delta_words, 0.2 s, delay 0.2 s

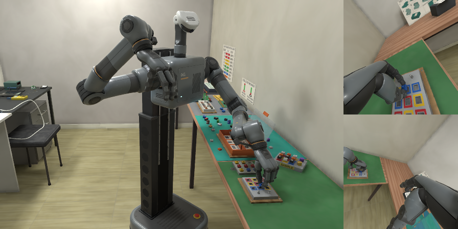R -34 210 806, 0 100 0, 74 0 -67, 96, tips 17 -13 122, 29 106 123, 6 107 125, -18 107 121. L 382 600 874, 0 100 -4, -41 4 91, 2, tips 16 -33 124, 25 -60 125, 6 -44 68, -13 -41 61. Base. Camera 644, 1 34 94, 100 -2 0

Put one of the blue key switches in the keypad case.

R right 0 L down 6 near 1 close 2t502494499i499506498m500500501r500501501 B500500500
